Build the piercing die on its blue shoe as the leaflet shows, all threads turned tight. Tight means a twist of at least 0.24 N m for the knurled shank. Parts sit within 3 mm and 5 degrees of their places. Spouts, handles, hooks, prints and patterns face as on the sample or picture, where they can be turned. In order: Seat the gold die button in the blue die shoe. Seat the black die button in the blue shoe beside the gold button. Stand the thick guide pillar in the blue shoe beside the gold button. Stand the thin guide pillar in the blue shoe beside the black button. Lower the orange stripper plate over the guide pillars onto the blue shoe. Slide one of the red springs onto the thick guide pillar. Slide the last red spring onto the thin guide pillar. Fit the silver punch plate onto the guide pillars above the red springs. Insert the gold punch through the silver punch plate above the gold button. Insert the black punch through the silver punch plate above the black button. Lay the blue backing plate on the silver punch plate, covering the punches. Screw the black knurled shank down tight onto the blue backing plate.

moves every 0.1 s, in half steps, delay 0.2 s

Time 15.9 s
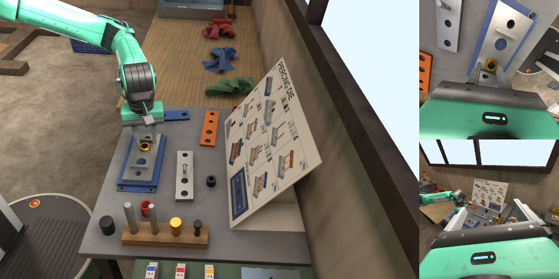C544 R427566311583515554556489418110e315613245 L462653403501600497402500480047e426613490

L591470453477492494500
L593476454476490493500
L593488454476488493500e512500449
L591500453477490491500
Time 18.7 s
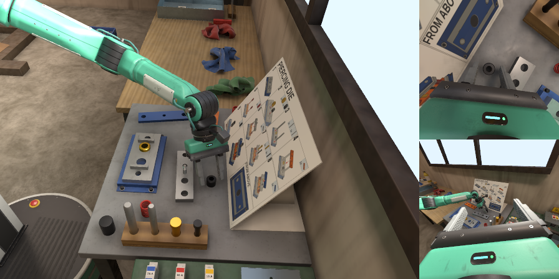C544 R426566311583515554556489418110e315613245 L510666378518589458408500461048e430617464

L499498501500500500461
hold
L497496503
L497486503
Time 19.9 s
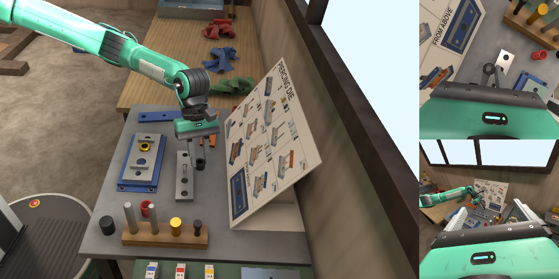C544 R426566311583515554556489418110e315613245 L499649381513589456404500472027e430615474

L395488524500522503500
L396502526501522501500
L401516524500520500500
L416534520499518501500
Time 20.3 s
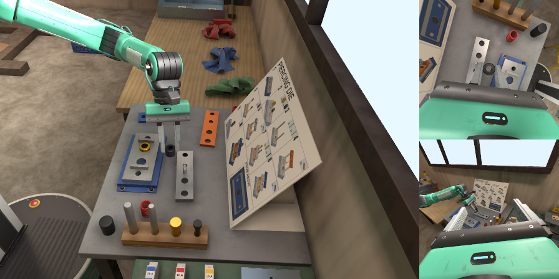C544 R426566311583515554556489418110e315613245 L481643385507589454401501485027e425617487

L438546516500514503500
L465542509501508501500
L484530504
L494514503e492514497
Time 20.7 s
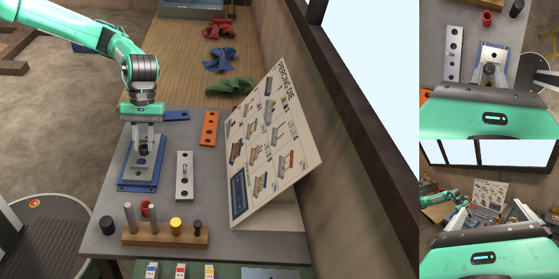C544 R426566311583515554556489418110e315613245 L460650390500589454400500500027e419622496

L497504503e496510496
hold
hold
hold
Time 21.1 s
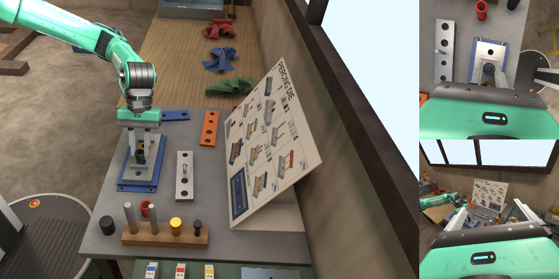C544 R426566311583515554556489418110e315613245 L458654390499589454400500502027e416624496

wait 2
L499506501
L499514501
L497518503
L497518503
L499516501
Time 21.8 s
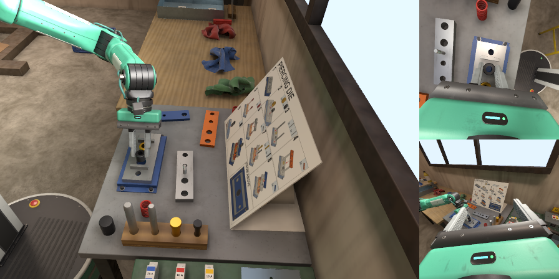C544 R426566311583515554556489418110e315613245 L459656390500589454400500501027e416625496

L497514500
L499516501
L499522501
L499518501500500500500
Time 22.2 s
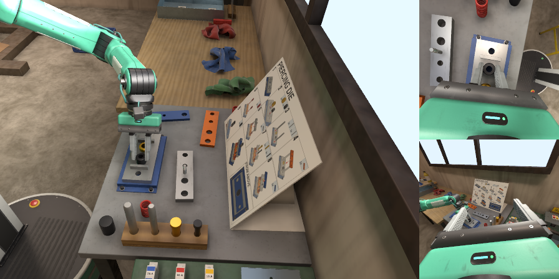C544 R426566311583515554556488418110e315613245 L459659390500589454400500502027e415626496

hold
hold
L499508501
L499500501
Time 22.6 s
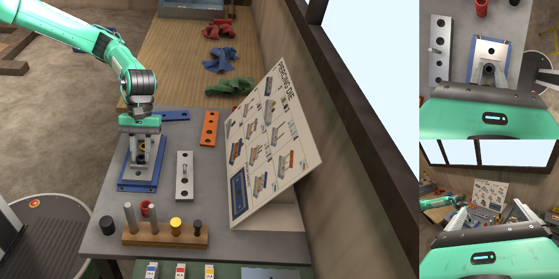C544 R426566311583515554556489418110e315613245 L458659390500588453400501502027e415626496

L499498501
L499498501500500500510
hold
hold
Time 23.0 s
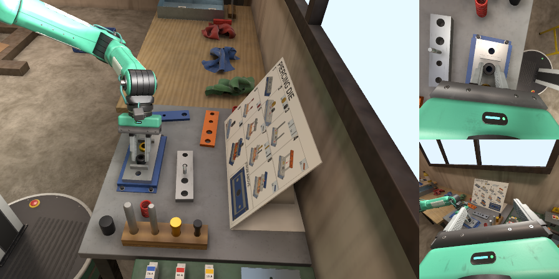C544 R426566311583515554556489418110e315613245 L458659390499589454400500502027e415626496

hold
hold
L499498504506500500500
L497496506511500500500
L498490507518500499500
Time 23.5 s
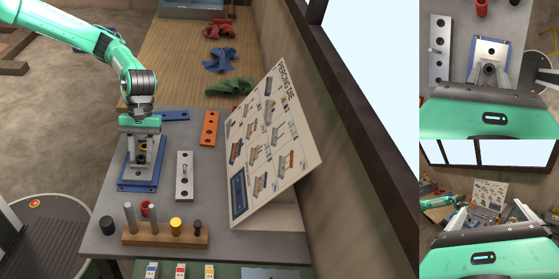C544 R426566311583515554556489418110e315613245 L458659390499589454400500502037e415626496

L498488507527500499500
L498486507535500499500
L500484506540500500500
L497486503538500499500
